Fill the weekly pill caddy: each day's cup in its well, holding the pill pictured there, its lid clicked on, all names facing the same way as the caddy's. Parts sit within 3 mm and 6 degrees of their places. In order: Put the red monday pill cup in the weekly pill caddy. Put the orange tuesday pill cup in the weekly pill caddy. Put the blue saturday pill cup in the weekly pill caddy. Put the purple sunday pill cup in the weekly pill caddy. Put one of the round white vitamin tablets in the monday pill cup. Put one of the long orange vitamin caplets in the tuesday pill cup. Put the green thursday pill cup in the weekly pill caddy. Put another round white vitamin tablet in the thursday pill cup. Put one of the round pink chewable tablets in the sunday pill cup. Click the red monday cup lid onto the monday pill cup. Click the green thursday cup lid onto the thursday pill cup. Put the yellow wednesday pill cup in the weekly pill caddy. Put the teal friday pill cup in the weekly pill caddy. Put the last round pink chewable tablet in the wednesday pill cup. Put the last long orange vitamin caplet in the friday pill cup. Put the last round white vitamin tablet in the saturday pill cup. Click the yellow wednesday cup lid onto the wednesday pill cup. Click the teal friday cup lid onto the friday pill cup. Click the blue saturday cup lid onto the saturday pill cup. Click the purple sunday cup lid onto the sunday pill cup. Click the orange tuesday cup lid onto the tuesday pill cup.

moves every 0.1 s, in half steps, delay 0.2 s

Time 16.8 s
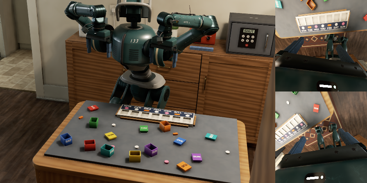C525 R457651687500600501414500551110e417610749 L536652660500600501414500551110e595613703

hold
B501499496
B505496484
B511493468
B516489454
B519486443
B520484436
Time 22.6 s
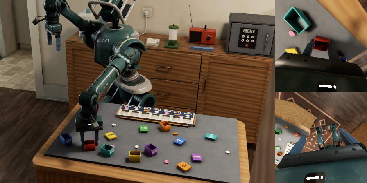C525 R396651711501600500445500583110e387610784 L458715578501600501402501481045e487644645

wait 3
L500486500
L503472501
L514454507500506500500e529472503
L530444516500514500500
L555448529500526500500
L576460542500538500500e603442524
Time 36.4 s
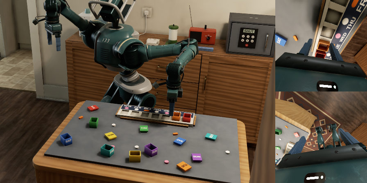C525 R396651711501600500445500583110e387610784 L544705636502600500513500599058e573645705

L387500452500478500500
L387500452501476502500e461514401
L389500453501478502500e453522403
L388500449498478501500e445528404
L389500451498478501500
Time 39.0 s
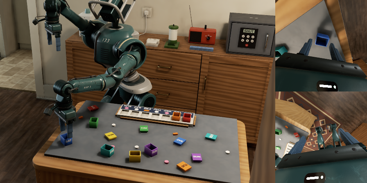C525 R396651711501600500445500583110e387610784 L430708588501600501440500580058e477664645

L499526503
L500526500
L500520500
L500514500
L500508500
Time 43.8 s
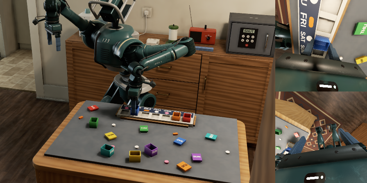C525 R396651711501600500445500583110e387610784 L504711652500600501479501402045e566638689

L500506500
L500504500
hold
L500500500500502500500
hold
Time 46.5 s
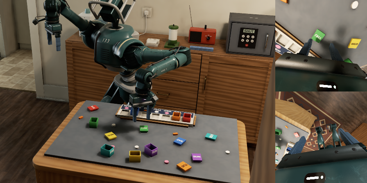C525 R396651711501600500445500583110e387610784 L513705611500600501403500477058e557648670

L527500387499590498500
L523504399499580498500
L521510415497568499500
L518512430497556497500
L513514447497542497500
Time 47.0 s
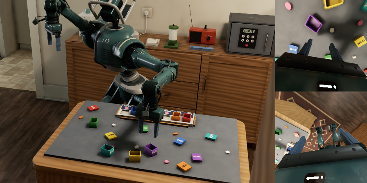C525 R396651711501600500445500583110e387610784 L520705582500600502417499555058e537661652

L508512466499528498500
L504504483
hold
hold
hold
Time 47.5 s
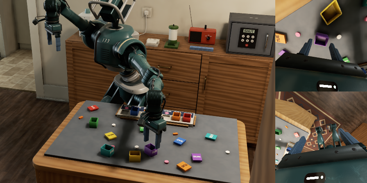C525 R396651711501600500445500583110e387610784 L522708572501600502435499576058e523664646

L499510498497502499500
L497522499
L500526500
L499524498
L500520500
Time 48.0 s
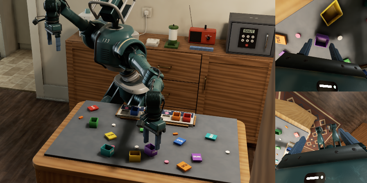C525 R396651711501600500445500583110e387610784 L522711572502600501436501577058e525665646

L498514501
L500508500
hold
hold
L500500500500500500484
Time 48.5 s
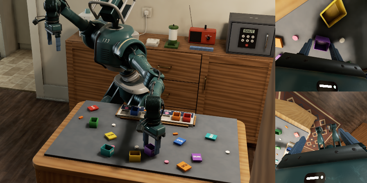C525 R396651711501600500445500583110e387610784 L522715572502600500436501577058e525666646

hold
hold
hold
hold
hold
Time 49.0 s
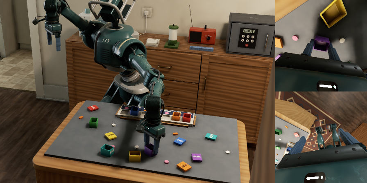C525 R396651711501600500445500583110e387610784 L522715572502600500436501577045e525666646

L500486500500500500496
L499470503
L495454513500490500500
L492442527500478500500
L483440548500462500500
L473446570501446502500
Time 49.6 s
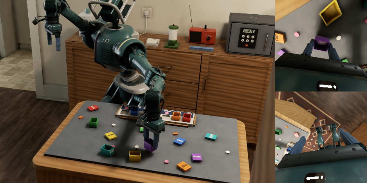C525 R396651711501600500445500583110e387610784 L521706575502600500430501571045e530664648

L465464588501434502500e585454553
L464482600501424502500e578460558
L461496605502420504500e564466556
L460502608503418503500e552470552
L459502608503418503500e545476551
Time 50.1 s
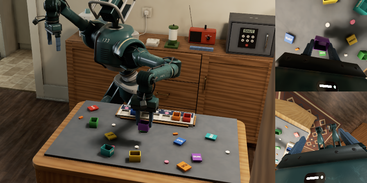C525 R396651711501600500445500583110e387610784 L512698598502600500401502516045e551653662

L458500606502416504500e540480548
L460502606501416502500
L459502608501416502500
L459500608501414502500
L460500606501416502500
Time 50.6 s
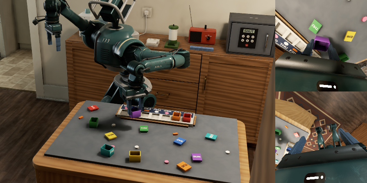C525 R396651711501600500445500583110e387610784 L502698628501600500418501442045e560647674

L460510597501422502500e510492518
L466522586503432501500e506496510
L474532563503450501500e501498502
L483540542501466502500
L491538519501482502500
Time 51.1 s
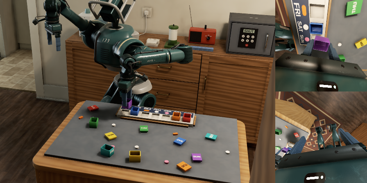C525 R396651711501600500445500583110e387610784 L493702652501600500471501404045e563644679

L496530506
L498516501
hold
hold
hold
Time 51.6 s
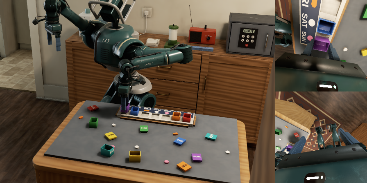C525 R396651711501600500445500583110e387610784 L492709655500600501479501402045e562644679

L499502498
L497506497
L497508497
L499510498
L500512500
L500512500
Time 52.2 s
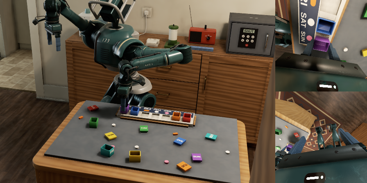C525 R396651711501600500445500583110e387610784 L491710654500600501479501402045e562644678

L500510500
L500510500
hold
L500502500
hold
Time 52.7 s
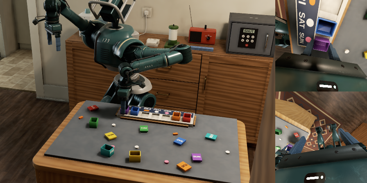C525 R396651711501600500445500583110e387610784 L491713654500600501479501402045e561644677

hold
L500500500499500498510
L500500500499500498509
L500500500500500500500
hold
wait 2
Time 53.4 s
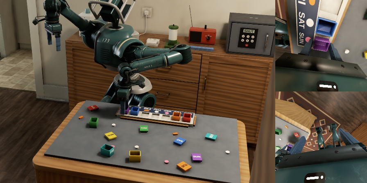C525 R396651711501600500445500583110e387610784 L491713654500600500479501402054e561644677

L500488500
L500474500
L500466500
L499466498
L495478487
L487492469500500500476
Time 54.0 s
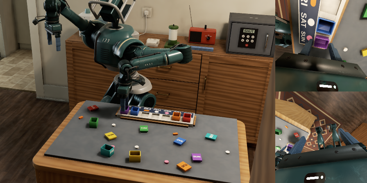C525 R396651711501600500445500583110e387610784 L491706654500600500479501402054e562643678

L476500443
L466502419
L462506408
L463514411
L474526433
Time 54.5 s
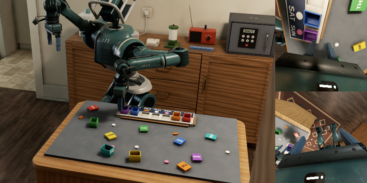C525 R396651711501600500445500583110e387610784 L485706640500600501479501402030e553648666

L482536458
L492534480
L497526493
L500514500
hold
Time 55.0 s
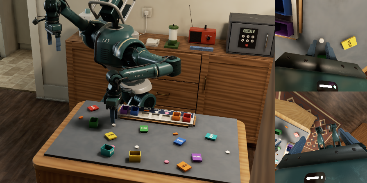C525 R396651711501600500445500583110e387610784 L480713627501600501479501402030e547653659

hold
hold
L499508498501502502500
L497518499
L497520499501500502500
L500516500
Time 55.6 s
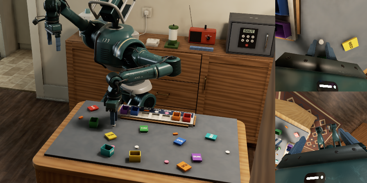C525 R396651711501600500445500583110e387610784 L479716627500600501478501402030e547653659

L500510500
hold
hold
L500500500500500500484
hold
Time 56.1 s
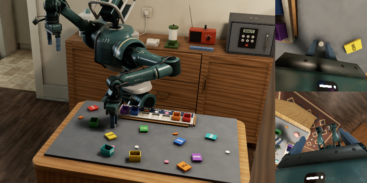C525 R396651711501600500445500583110e387610784 L479719627499600501478501402030e547653659

hold
hold
hold
L500498500500500500497
hold
L500500500
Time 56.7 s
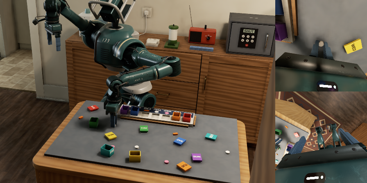C525 R396651711501600500445500583110e387610784 L479719627499600501478501402017e547653659

hold
L503498501
L514486503
L530472505e522488521
L555456507e538474540
L578446511e551464559
L599444515e558458578
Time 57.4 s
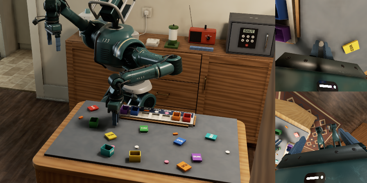C525 R396651711501600500445500583110e387610784 L484714628499600501478501402017e552650664

L608456515e555462585
L613474516e547470587
L613490516e539478583
L612498514499500498500e534486581
L615500515e528492577
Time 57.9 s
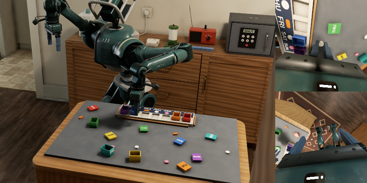C525 R396651711501600500445500583110e387610784 L512703631499600501478501402017e566641687

L613500516e523498571
L615500515e519502566
L612502514
L612502514
L603506513
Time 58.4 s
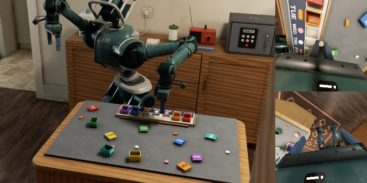C525 R396651711501600500445500583110e387610784 L543703635499600501478500402017e572640706

L590512512
L565514510499498498500
L539512505
L518508501
L506502500
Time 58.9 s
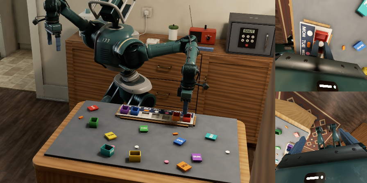C525 R396651711501600500445500583110e387610784 L567705638499600501479500402017e574642713

hold
hold
hold
L497504499
L496508500501500502500
L496510500
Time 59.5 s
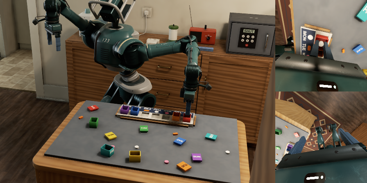C525 R396651711501600500445500583110e387610784 L568706638500600500479500402017e574642713

L498510501
L498510501
L500510500
L500510500
L500508500
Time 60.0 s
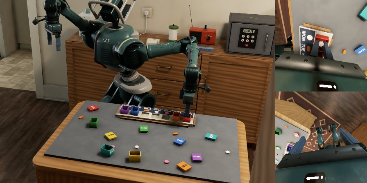C525 R396651711501600500445500583110e387610784 L567709639499600501479501402017e574644712

L500508500
L500510500
L500510500
L500510500
L500510500
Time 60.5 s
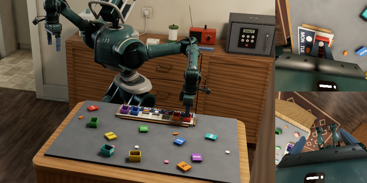C525 R396651711501600500445500583110e387610784 L567712639499600501479501402017e574644712

L500508500
L500506500
hold
hold
hold
